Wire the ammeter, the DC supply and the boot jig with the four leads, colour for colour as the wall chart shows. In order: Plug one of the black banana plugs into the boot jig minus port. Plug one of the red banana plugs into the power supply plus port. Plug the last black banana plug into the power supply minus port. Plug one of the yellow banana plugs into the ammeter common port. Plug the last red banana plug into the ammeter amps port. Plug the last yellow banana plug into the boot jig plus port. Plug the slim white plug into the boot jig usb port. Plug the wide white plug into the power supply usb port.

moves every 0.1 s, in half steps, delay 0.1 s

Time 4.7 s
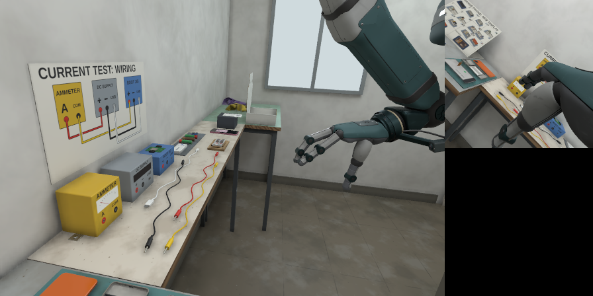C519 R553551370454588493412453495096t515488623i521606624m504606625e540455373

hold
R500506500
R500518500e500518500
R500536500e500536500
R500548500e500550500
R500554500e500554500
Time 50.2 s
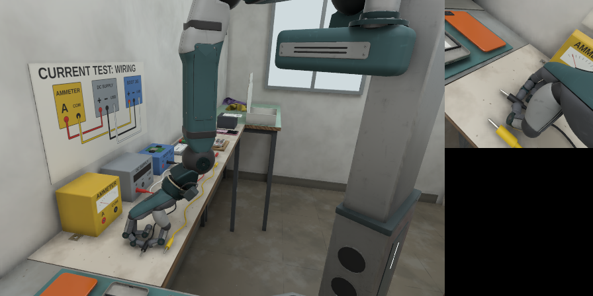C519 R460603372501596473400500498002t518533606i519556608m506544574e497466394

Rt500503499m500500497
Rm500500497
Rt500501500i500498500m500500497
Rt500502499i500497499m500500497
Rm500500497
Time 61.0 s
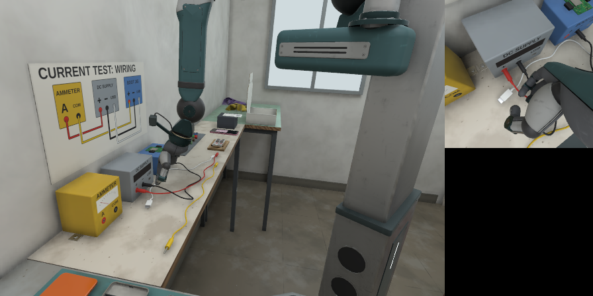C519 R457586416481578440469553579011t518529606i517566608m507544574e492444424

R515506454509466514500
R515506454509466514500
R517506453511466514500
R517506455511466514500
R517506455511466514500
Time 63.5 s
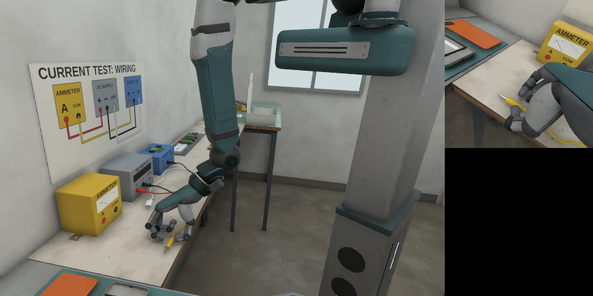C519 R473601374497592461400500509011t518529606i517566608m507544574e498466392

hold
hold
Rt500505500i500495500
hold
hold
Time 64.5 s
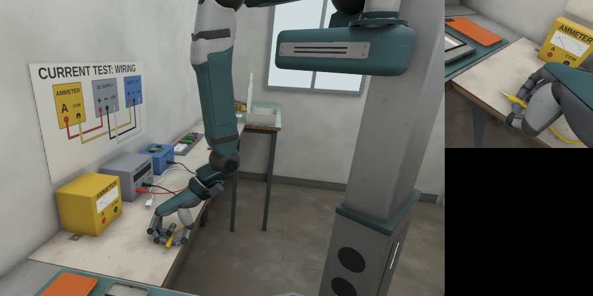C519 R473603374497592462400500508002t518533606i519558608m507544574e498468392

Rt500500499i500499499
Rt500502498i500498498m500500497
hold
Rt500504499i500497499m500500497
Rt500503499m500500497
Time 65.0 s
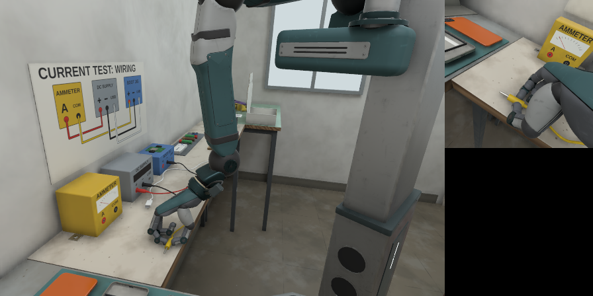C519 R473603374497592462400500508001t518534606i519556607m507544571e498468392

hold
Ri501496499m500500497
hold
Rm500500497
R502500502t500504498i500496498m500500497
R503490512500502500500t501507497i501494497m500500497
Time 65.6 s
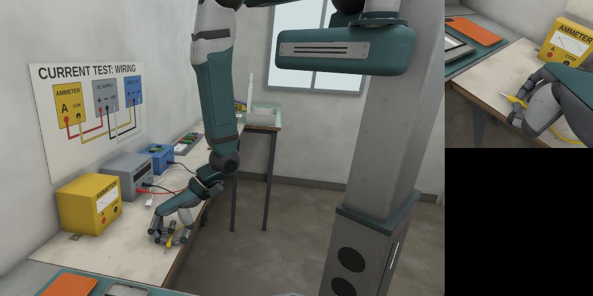C519 R473603374497592462400500508000t518535606i519556608m507544567e498468393

R503474524500506500500m500500497
R502448528498508498500t501505499i501495498m500501498
R499430525497512497500t500503500i500497499
R490446521492518490500t500503499i500496498
R485476516488526482500
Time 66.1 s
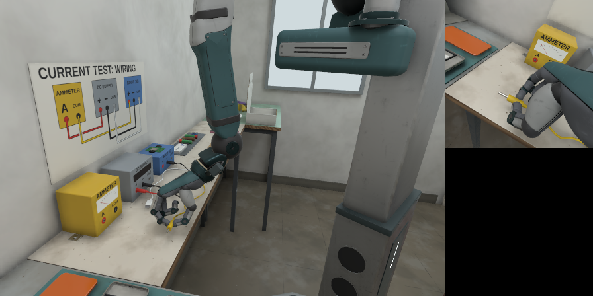C519 R473594379495592461401501514000t518535606i519556608m507545563e496459395

R482496512486530481500
R480498512486530481500i501497498m500500501
R483498514486530481500
R481498514488532480500m500499501
R481500514488532480500
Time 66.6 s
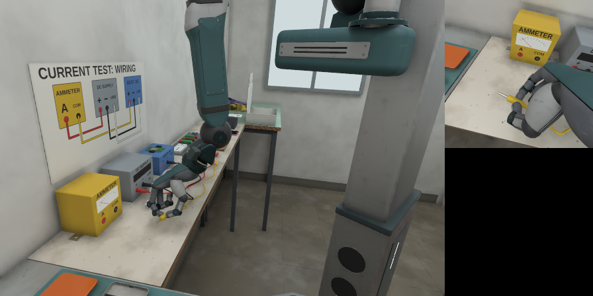C519 R469590382499586449411522539000t518535606i519556608m507545564e495452399

R482500512488532480500
R482500512488532482500
R483500514490532482500
R483500514490532482500
R481498514490534482500
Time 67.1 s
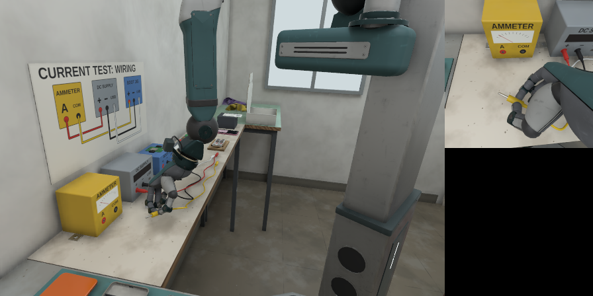C519 R464590385497580441430541559000t518535606i519556608m507544564e494450402

R483498514490534482500
R483500514492534481500
R483500514492534483500
R482498512492534483500
R482498512492534483500
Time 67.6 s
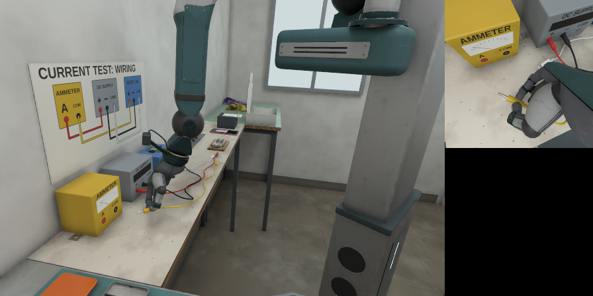C519 R459590387490576436458555572000t517535606i519556608m507544564e494448404

R482498512494534483500
R482498512494534483500t501503499i500496498m500500501
R482498512494534483500
R484498512497536484500
R482500512497536484500t501504498m500500499
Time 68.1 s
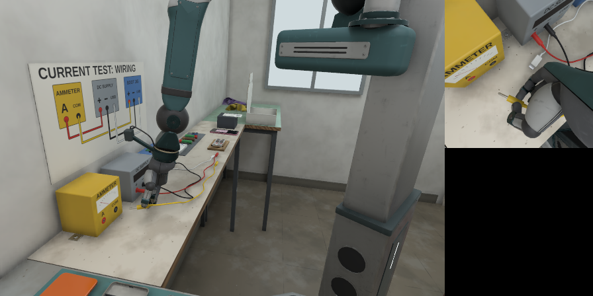C519 R454590390481575436490563577000t518535606i519556608m507544565e493448406

R480504512499534484500
R476512511499530486500t501503499
R470524511500520492500t501504499
R469534509t501504498i501495497
R478526505t501505498m500501499
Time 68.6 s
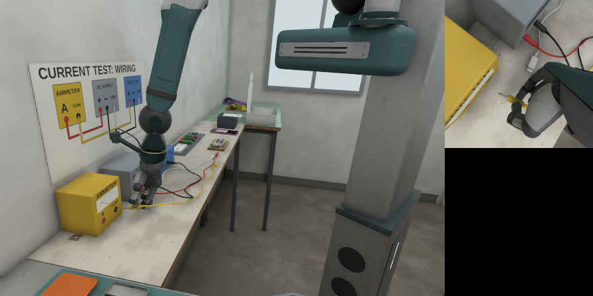C519 R449592393475576440515564575000t518535606i519556608m507544564e493452407

hold
Rt501503499i501497498
Rm500500501
hold
R495498505500502500500
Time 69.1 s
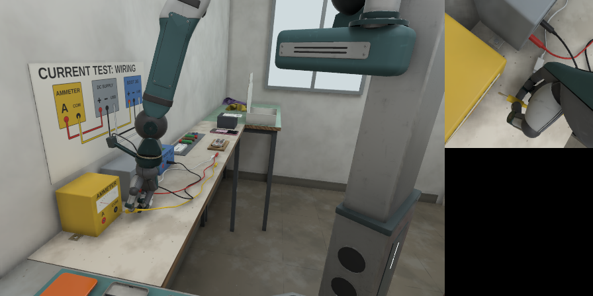C519 R446595393474576441515564575000t518535606i519556608m507545563e492456408

R492498510
R488498511500502500500
R488498511500502500500
R489498506
R491498504500502500500
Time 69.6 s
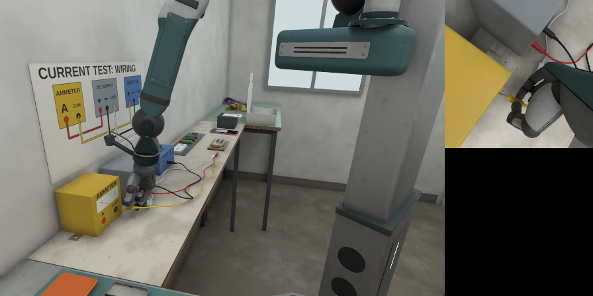C519 R444595396473576441517564575000t518535606i519556608m507545564e492456410

R490500502
R490500502
R494500501
Ri500496498m500499501
hold
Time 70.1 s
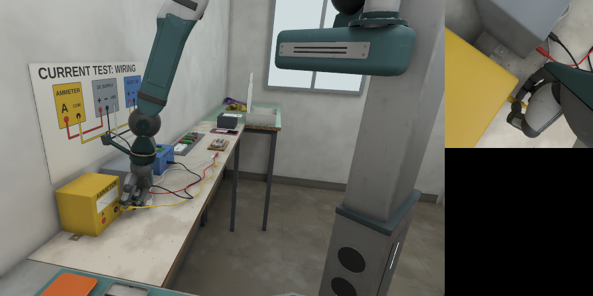C519 R442595396473576441517564575000t518535606i519556608m507545564e492457410

hold
hold
hold
hold
R498504500499502504500t500505497i501495497
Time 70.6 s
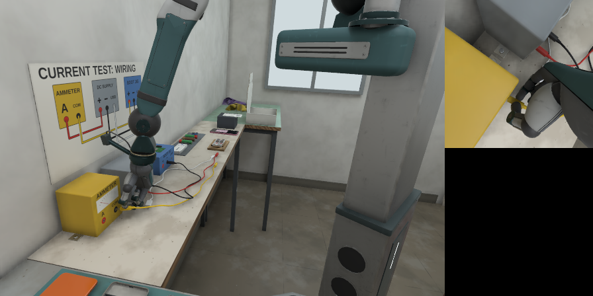C519 R442595396473576441517564575000t518535607i519556608m507544565e492457410

R496506499497504507500t501508496i502492496
R493508497498504509500t501510495i502491495m500501499
R491508496498504509500t502511494i502489494m500501498
R491504498497504507500t502513493i502488492
R494500499499502504500t503515492i502486491
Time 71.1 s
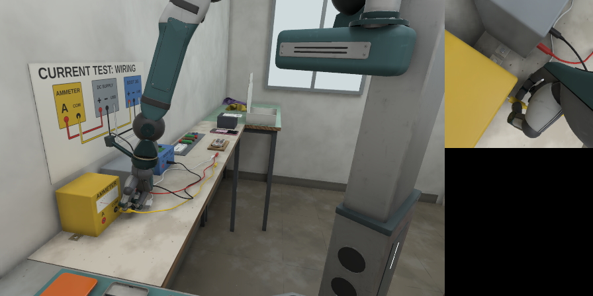C519 R441597395467574441516566573000t517535606i519555608m507545564e492459410

Rt503516491i503485490
Rt504518489i504484488
hold
R492500500
R488500501
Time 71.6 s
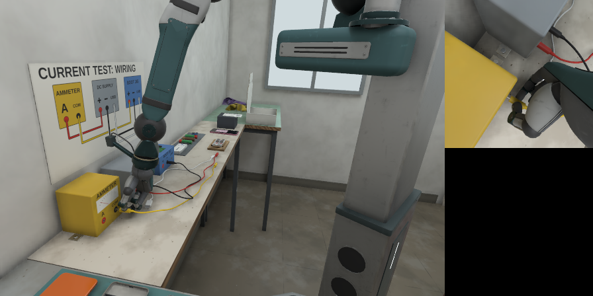C519 R440597395466573441515566573000t517535606i519555608m507545563e492459410

R486498501
R488500503
R488498503
R486498501
R486498501
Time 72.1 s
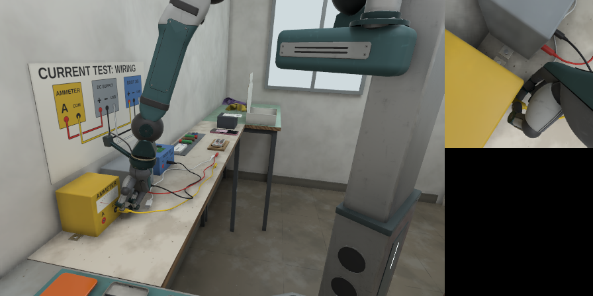C519 R439597395466573441515566573000t517536606i519555608m507545563e492459410

hold
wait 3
R484496501
R478496503
R472496504
R472496504t504517490i504483488m500500499
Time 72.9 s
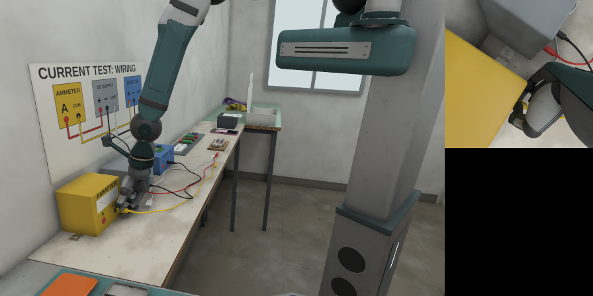C519 R438597395466573441515566573000t516536606i519555608m507545563e492460410

R474496504
hold
hold
R494494501
R502494500500498500500
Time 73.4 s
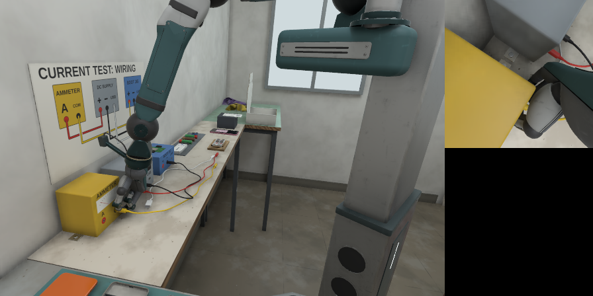C519 R436597396466573441515566573000t515536606i519555608m507545562e492461411

R504496499
hold
hold
R500496500
Rt503513492i503487491
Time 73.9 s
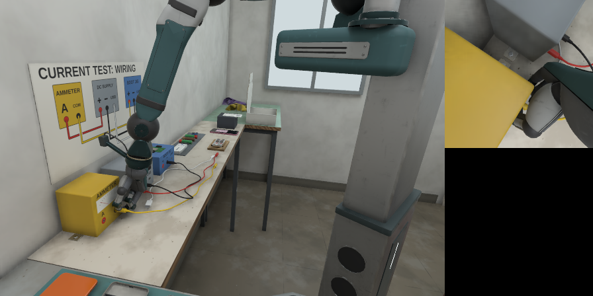C519 R437597396466573441515566574000t516536606i519555608m507545562e492460411

Rt501504498i501495498
Rt500499500i500501500
Rt500496500i500503500
Rt500494500i499505499
Rt500491500i499509498m500499505
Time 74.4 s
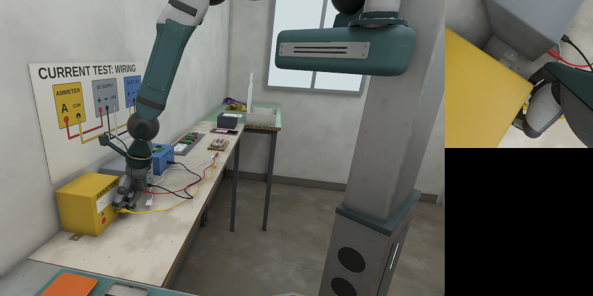C519 R437596395466573441515566573001t516535606i518558609m507545562e492460410

Rt501496501i499509499m500499506
Ri499504500m499501507
Rm499500506
R500500502i500498500m500500505
Rm500499504
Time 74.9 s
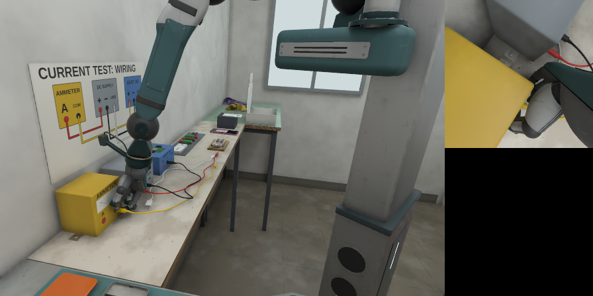C519 R437596395466573441515566574011t517529607i517566608m506545569e492460410

Rm500500502
Rm500500502
R502496502t500498500i500501500
R513480512500502500500
R525460521
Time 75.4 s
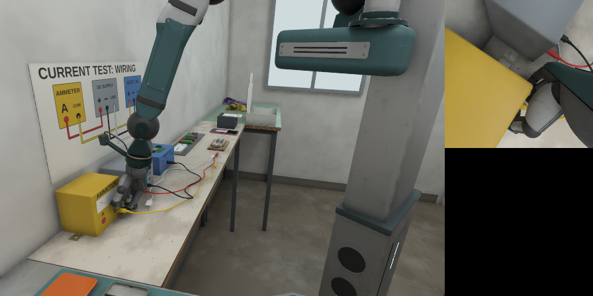C519 R437596396466573441515566574011t517529607i517565608m506544574e492460410

R540440522500498502500
R544434525502490502500
R538452555507478503500
R526478591511468504500
R522494610513464505500
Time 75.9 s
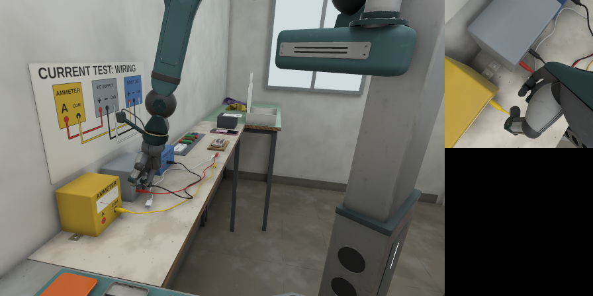C519 R446583406470575440506564577012t517527607i517566608m506544574e492443415

R524494611513462505500
R529494608515462505500
R531494606515462505500
R535494605517464504500
R536494603517464502500
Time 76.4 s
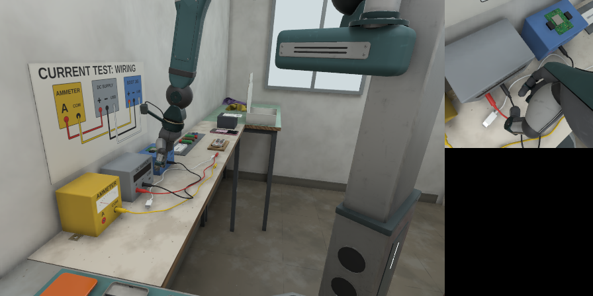C519 R454582433487581443477553581012t517527607i517566608m506544574e493440435

R539496598516464501500
R542496591518464500500
R544494589518464500500
R547494586518464498500
R547494584518464498500
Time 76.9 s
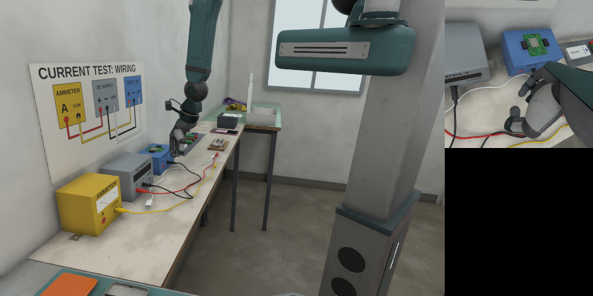C519 R465581457503589455451541577012t517527607i517566608m506544574e498437452

R550494579520464498500
R549494577520464496500
R549498577520464496500
R544504583522466499500
R541510587525468503500
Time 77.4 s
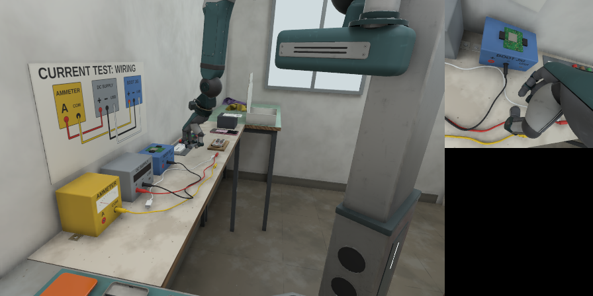C519 R478580477517595474429530564012t517527607i517566608m506544574e505435466

R539518588530472506500
R537522584532474505500
R536524582532476505500
R536524582533478503500
R540526581535480503500
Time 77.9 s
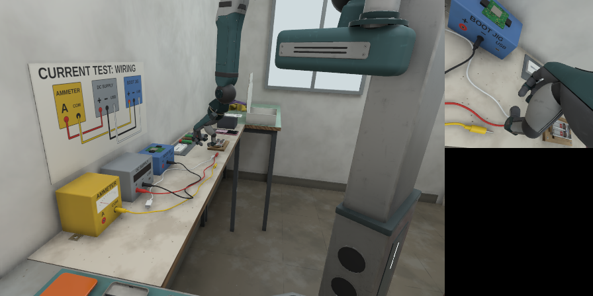C519 R486584497516599500416514552012t517527607i517566608m506544574e512440478

R539526577537480500500
R541524575536480496500
R539522569534482495500
R526514546522490497500
R512506520
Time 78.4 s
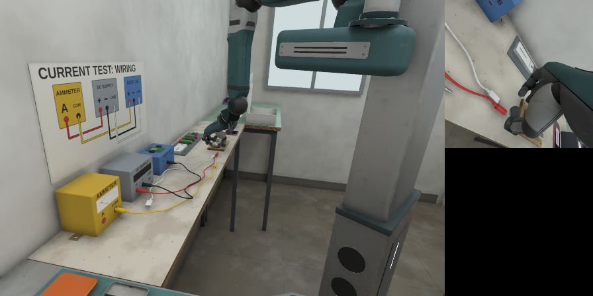C519 R497591519515593535407501538012t517527607i517566608m506544574e520451488

hold
hold
R503522503500500500500
R503542505
R503548503500502500500
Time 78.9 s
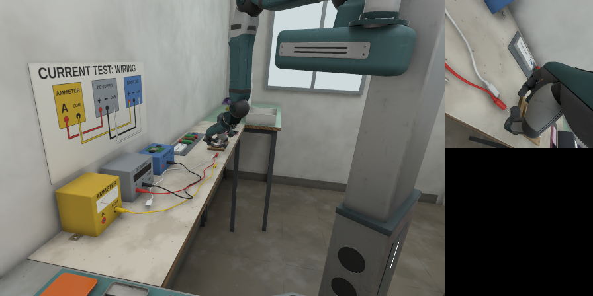C519 R497594521515592537407500538012t517527607i517566608m506544574e521454490

R501538504
R500530502
R500524500
R500516498
hold
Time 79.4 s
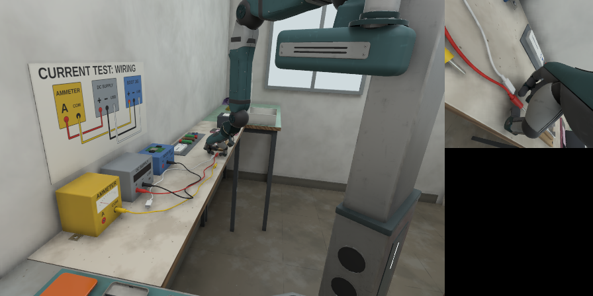C519 R498602522515592536408500538012t517527607i517566608m506544574e522464490

hold
hold
Rt501505500i501496501
R502502500
Ri501495501
Rt500503500i500495500
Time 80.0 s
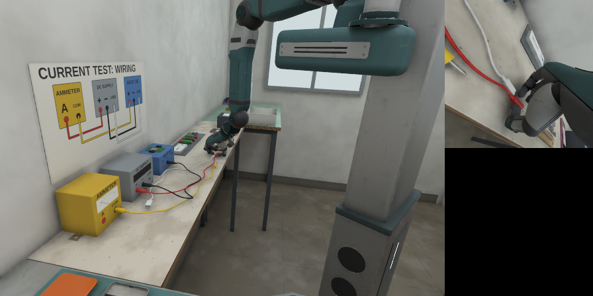C519 R497602521515592537408499538007t518531607i518563608m506544574e521464490

Ri500495500
Ri500495500
Rt500502500i500496501
Rt500503500i500496501
Rt500500499i500499499m500500499
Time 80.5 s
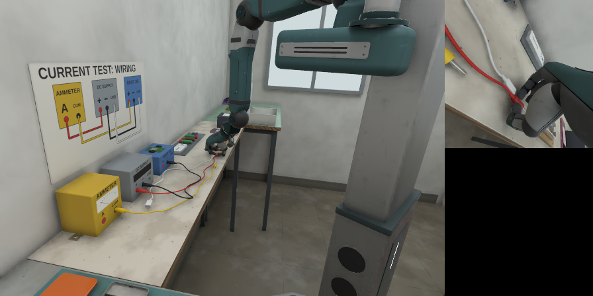C519 R497602521515592537408500538002t517534607i518557608m506544574e522464490

Rt501502498i501498498m500500497
R502504500
Rt501503499i501497499m500500497
Rm500500497
Rm500500497
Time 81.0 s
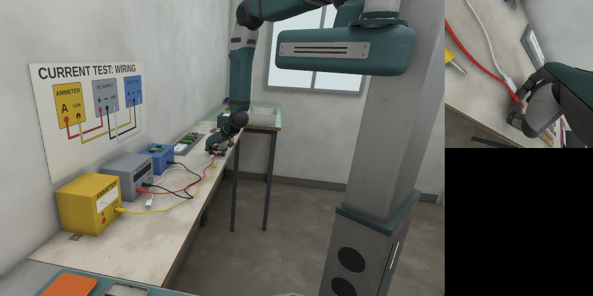C519 R498602521515592537408500538001t518534606i519557607m507544571e522464490

Ri500497499m500500497
Rt500503499m500500497
hold
Rm500500497
R502500498t500504499i501496499
R497490488500498500500t500506498i501494498m500501498
